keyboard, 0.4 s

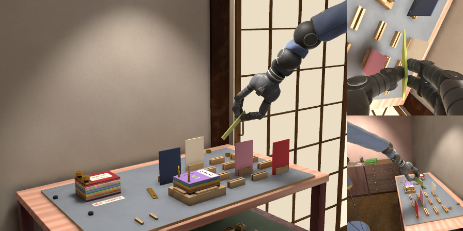R 240 297 1478, -51 77 39, -68 -64 35, 0, tips 0 -11 176, 15 9 178, -15 10 178. Base. Camera 552, 0 20 98, 100 2 0

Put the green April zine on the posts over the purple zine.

> a30 f18 s37 i3 q10 j13
